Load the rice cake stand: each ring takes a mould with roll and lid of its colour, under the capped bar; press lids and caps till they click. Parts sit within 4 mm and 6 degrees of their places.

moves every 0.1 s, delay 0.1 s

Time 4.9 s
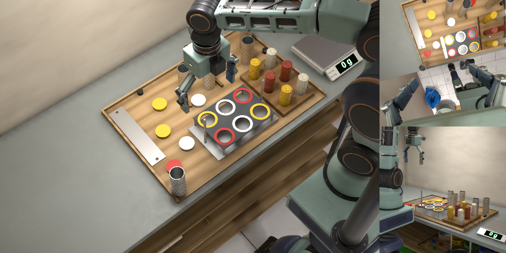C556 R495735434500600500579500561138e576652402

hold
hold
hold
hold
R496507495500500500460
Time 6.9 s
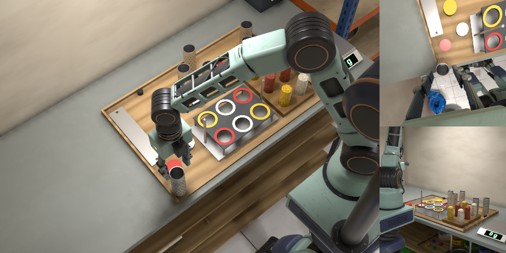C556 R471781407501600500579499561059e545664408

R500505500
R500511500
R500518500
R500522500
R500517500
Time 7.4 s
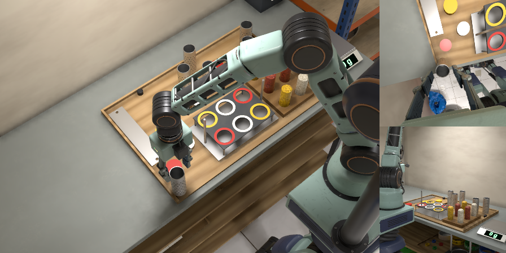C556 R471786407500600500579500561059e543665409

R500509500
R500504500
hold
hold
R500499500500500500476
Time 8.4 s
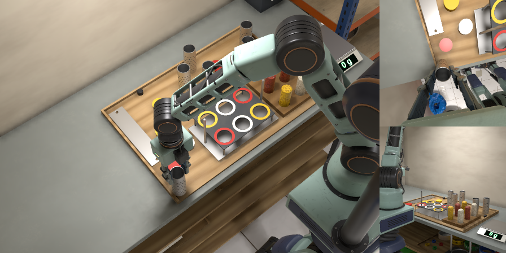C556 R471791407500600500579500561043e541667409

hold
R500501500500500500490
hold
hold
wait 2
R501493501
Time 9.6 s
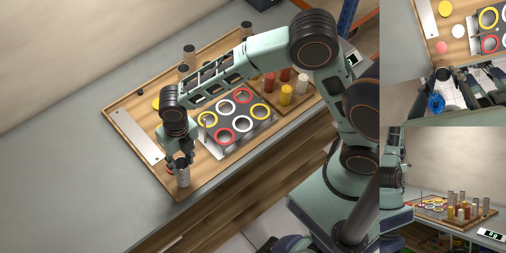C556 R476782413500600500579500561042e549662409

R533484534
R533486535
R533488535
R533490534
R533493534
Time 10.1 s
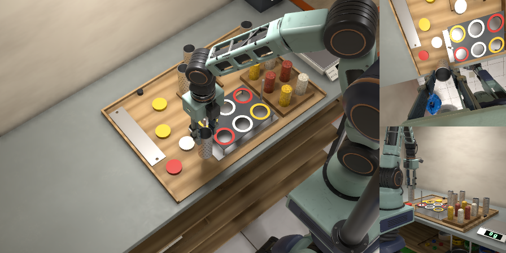C556 R494773432500600500579500561042e565656409

R531497532
R522504523
R512509512
R505507505
R501502501500500500500
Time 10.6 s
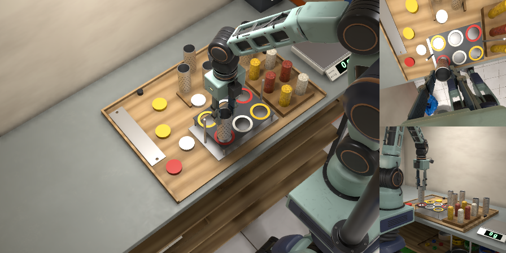C556 R507773446500600500579500561042e571654410

hold
hold
R499502501
R499505501
R500510501
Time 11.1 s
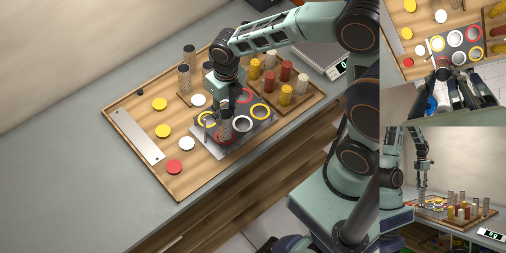C556 R507775447500600500579500561042e570654411

R500514500
R500523500
R500530499
R500524500
R500513500
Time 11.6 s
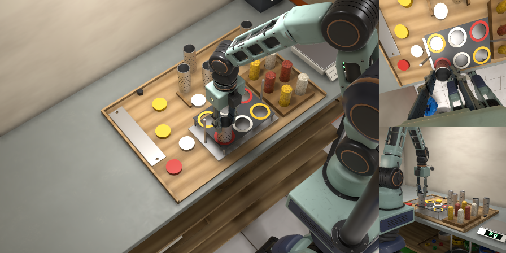C556 R507786447500600500579500561042e565657415

hold
hold
hold
R500501500500500500514
hold
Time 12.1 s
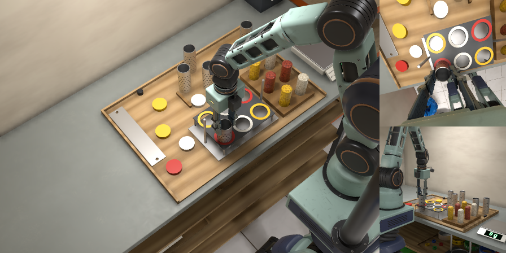C556 R507788447500600500579500561042e563657416

R500500500
hold
hold
hold
R500491500
R500482501
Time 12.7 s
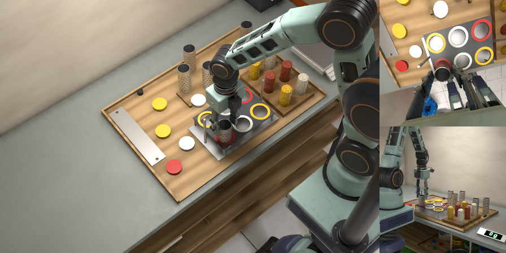C556 R507788447500600500579500561056e563658416

R499472507
R497468516500500500503
R495473532
R493483545
R492493551
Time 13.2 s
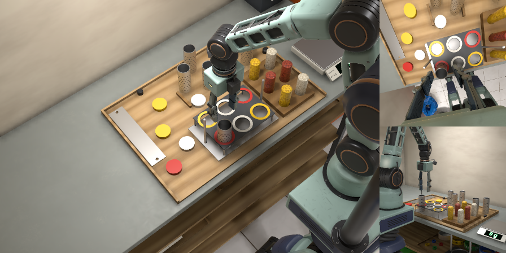C556 R506774454499600500579500561059e568656414

R492498552
R493501552
R492503552
R492505552
R492507552
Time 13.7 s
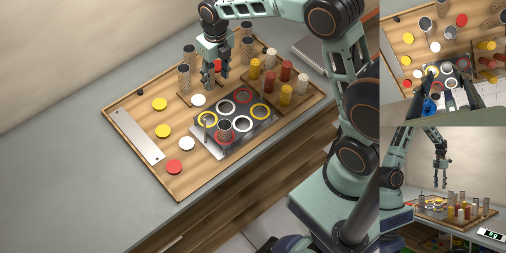C556 R501773482500600499579500561059e559663429

R493510550
R493513546
R495515533
R497514517
R498508506
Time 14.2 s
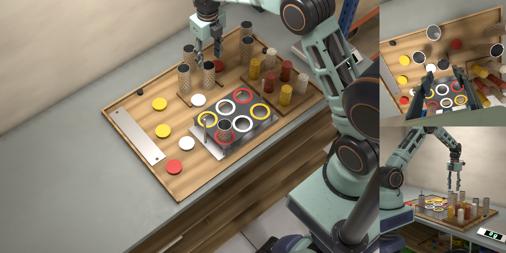C556 R497779507500600499579500561059e551677446

R499502501
hold
hold
R500505500
R499511501
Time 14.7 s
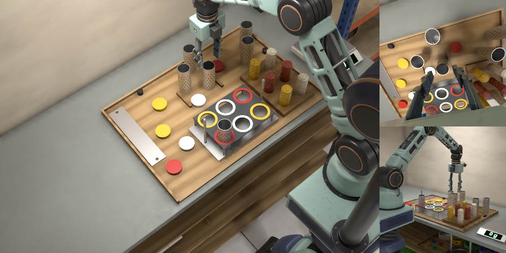C556 R496781509500600500579500561059e551678447

R499519501
R500522500
R500518499
R500510500
R500503500500500500500
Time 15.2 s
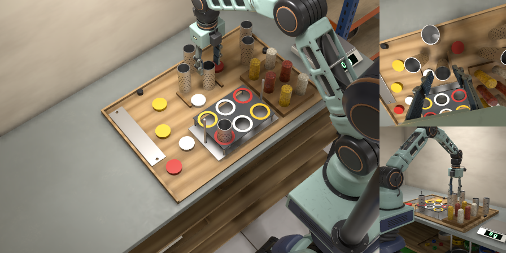C556 R496790509500600500579500561059e549681449

hold
R500500500500500500475
hold
hold
hold
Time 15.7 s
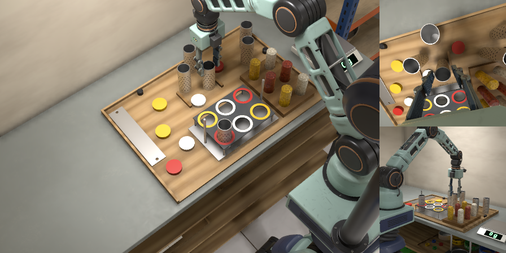C556 R496791509500600500579500561051e549682450

hold
hold
hold
hold
R500491500
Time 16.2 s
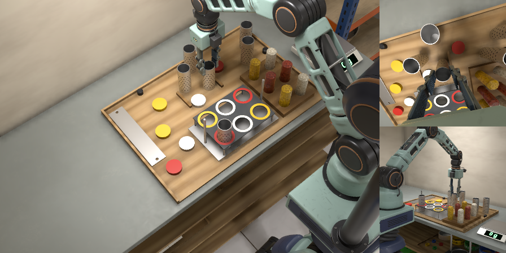C556 R496791509500600500579500561043e549682450

R501481497
R506469487
R512464475
R517467464
R521476457
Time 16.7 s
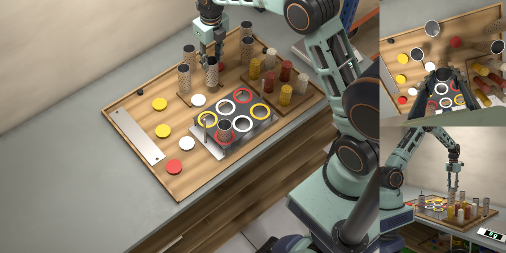C556 R499779503500600500579500561043e553674443

R523484453
R524489451
R524493451
R524496451
R524500451
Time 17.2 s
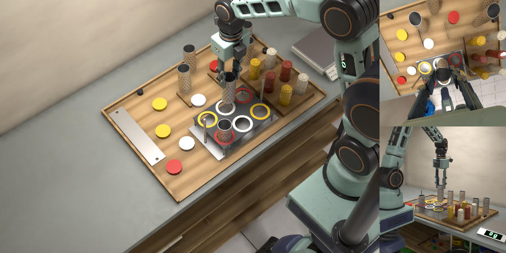C556 R512771478499600501579500561043e567658423

R523504454
R516509467
R508511482
R503508493
hold
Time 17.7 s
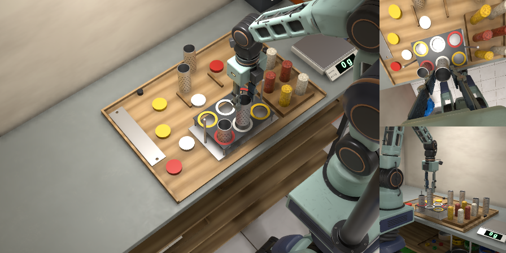C556 R522774458500600500579500561043e576653410

hold
hold
R499502501
R499505501
R500509501
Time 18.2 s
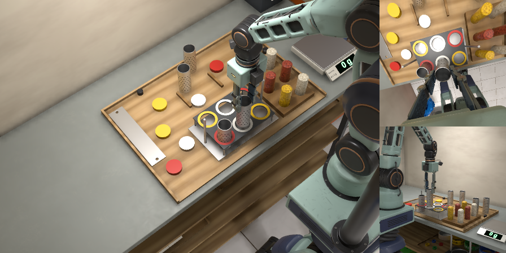C556 R522775458500600500579500561043e575653410

R500514500
R500523500
R500530500
R500524500
R500512500500500500500
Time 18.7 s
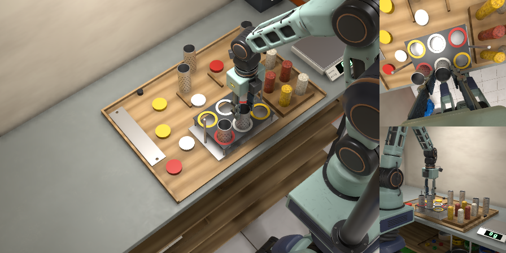C556 R522787458500600500579500561043e571655416

R501504499
hold
R500500500
hold
R500500500500500500514
hold
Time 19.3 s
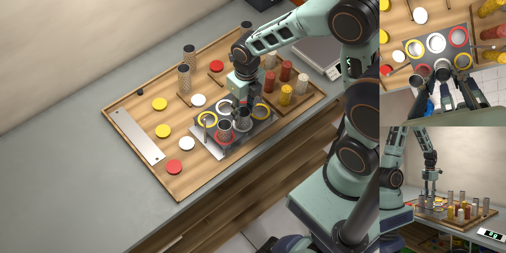C556 R522788458500600500579500561043e569656418

hold
hold
hold
hold
R500491500
R499481501
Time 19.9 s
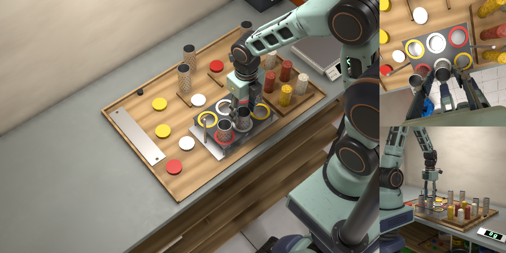C556 R522788458500600500579500561057e569656418

R493475507
R486474515
R476480527
R468488535
R463494540
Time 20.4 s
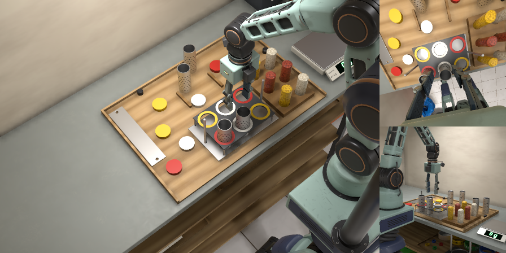C556 R516776465500600500579500561057e570656417

R463497540
R463499540
R463501540
R462503541
R463504540
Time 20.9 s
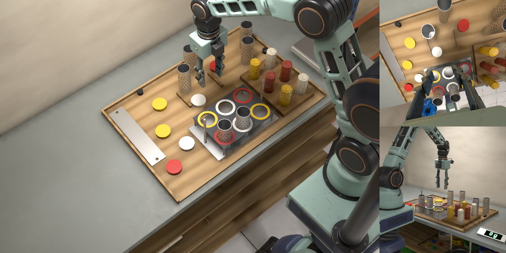C556 R495775486501600499579500561057e554667434

R463507540
R465510537
R475513527
R486513516
R494507507
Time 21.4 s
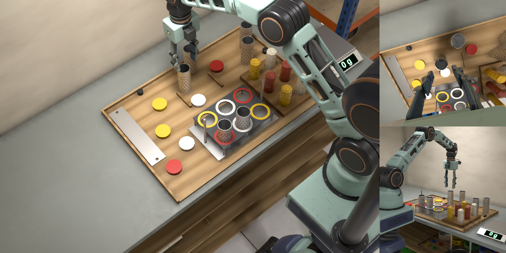C556 R477779505501600499579500561057e540688448

hold
hold
hold
hold
R500505500
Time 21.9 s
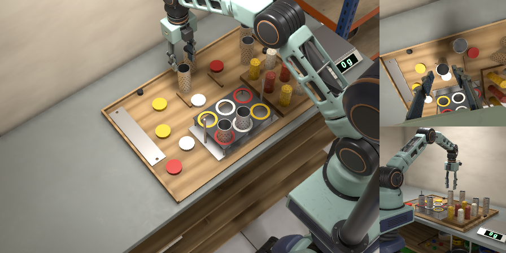C556 R475781506500600500579500561057e538690449

R501511500
R501518500
R500522501
R500518500
R500510500
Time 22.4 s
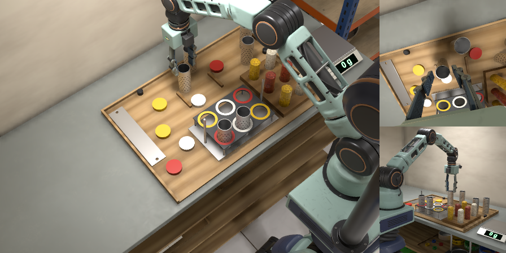C556 R476787507500600500579500561057e538692450

R500503500
R500501500
R500500500500500500478
hold
hold
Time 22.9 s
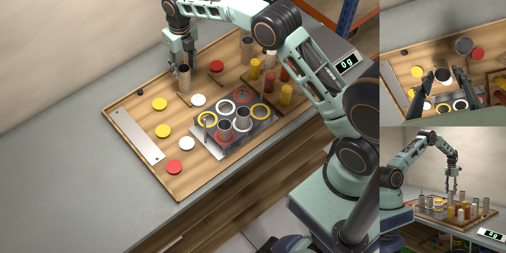C556 R476791507500600500579500561056e537693451

hold
hold
hold
hold
R500500500500500500490
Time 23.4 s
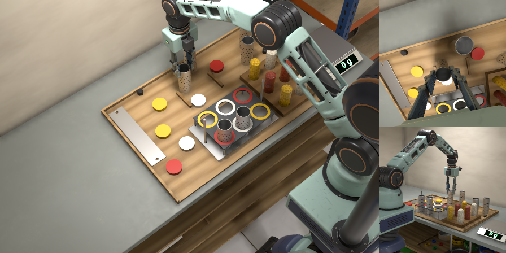C556 R476791507500600500579500561042e537693451

hold
hold
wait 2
R501491499
R503481498
R514471491
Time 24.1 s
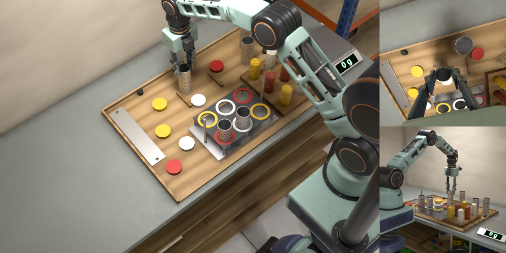C556 R476790507500600500579500561042e538692450

R526467484
R536470477e532459480
R542479473
R545487472
R546492471
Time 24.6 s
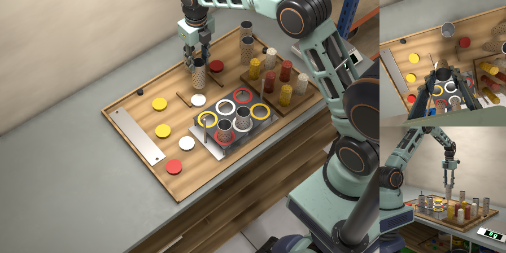C556 R488776499499600501579500561042e551674441

R547495471
R546496471
R546497471
R546498471
R545500472
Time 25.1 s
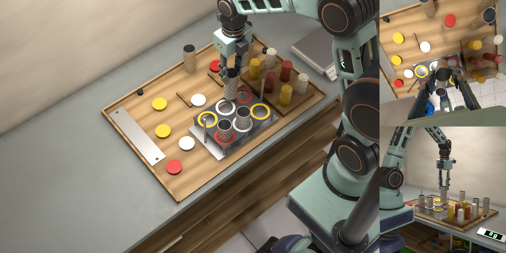C556 R516772482500600501579500561042e568659425

R543502473
R533504479
R520505487499500499500
R509504495
hold
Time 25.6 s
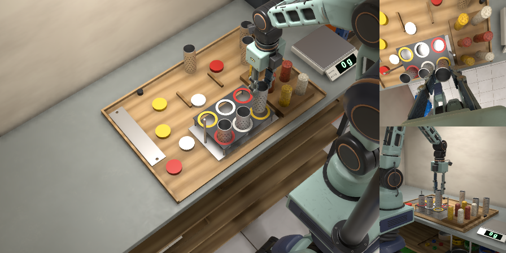C556 R536774470500600500579500561042e579653412

hold
R500499500
R500500500
R500502500
R500505501
R500509501
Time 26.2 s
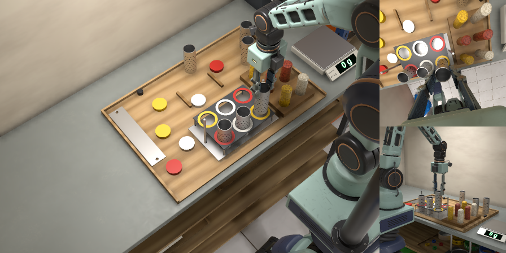C556 R537774470500600500579500561042e579653412

R500515500
R500524500
R500529500
R500524500
R500513499
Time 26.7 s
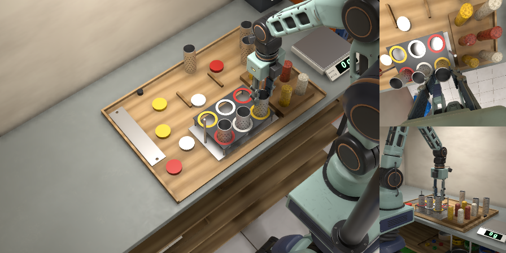C556 R537785470501600499579500561042e575655419

R500504499
hold
hold
R500500500500500500514
hold
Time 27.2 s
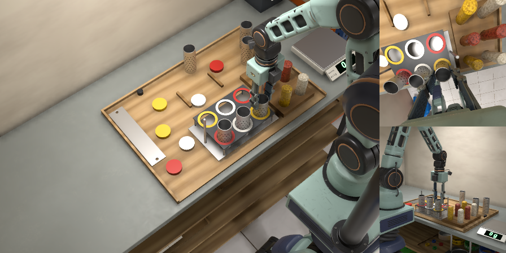C556 R537788470501600500579500561042e574656421

R500500500
hold
hold
hold
R500491500
R500480501
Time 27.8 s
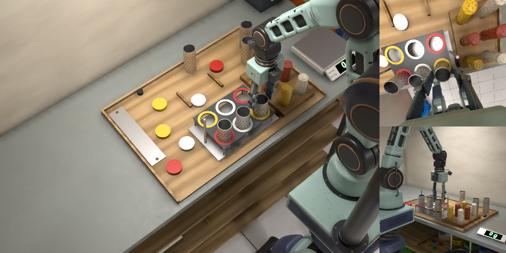C556 R537788470501600499579500561056e574656421

R500469507
R499464516500500500503
R498472533500500500503
R497486546
R496499553
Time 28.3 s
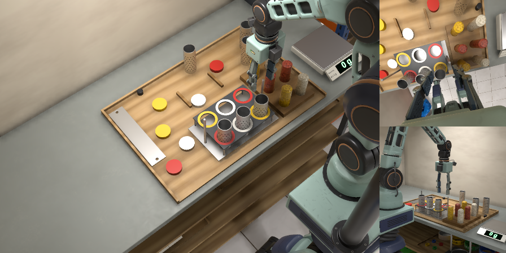C556 R536773480500600500579500561059e577655417

R496505555
R497507555
R497507555
R497508554
R496508554
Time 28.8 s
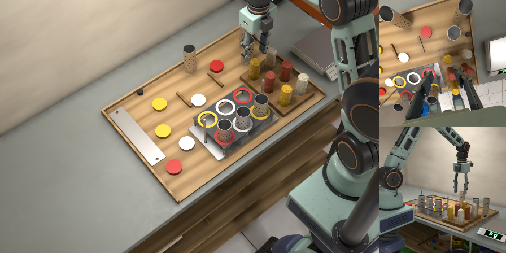C556 R533775510501600499579500561059e570664438

R497509554
R497510551
R498511538
R498509524
R499504511
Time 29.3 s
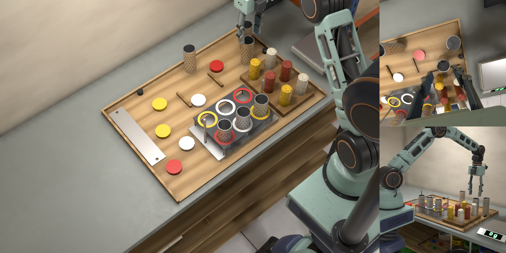C556 R532780534501600499579500561059e565681458

hold
R500500500
hold
R499501500
R499505499
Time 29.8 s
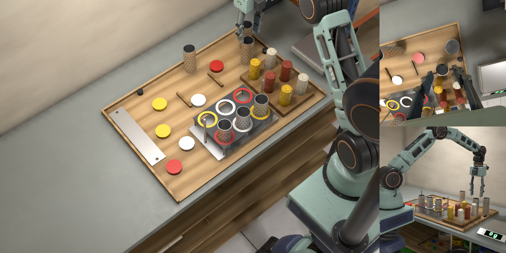C556 R531781536500600500579500561059e564683460

R500510499
R500518500
R500523500
R500519499
R500510500
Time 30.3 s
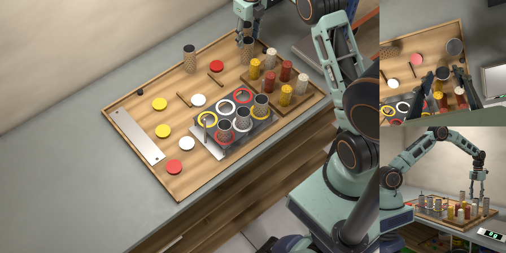C556 R531788536500600500579500561059e563685461

R500503500
hold
hold
R500500500500500500475
hold
hold
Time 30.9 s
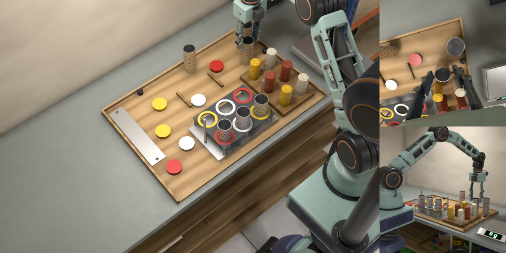C556 R531791536500600500579500561059e563686462

hold
hold
hold
hold
hold
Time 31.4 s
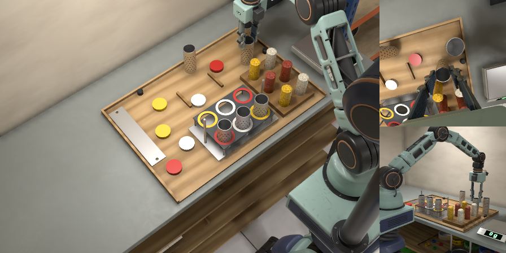C556 R531791536500600500579500561042e563686462

R499492499
R497483495
R491474483
R484472470
R479475461
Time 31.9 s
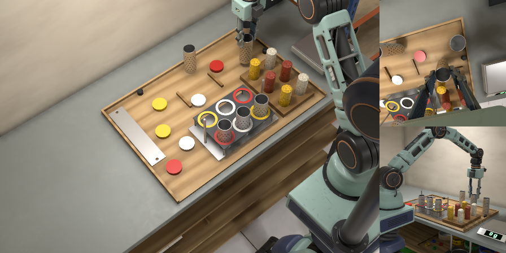C556 R529783531500600500579500561042e563682458

R477481457
R476486455
R476489454
R476491454
R476492454
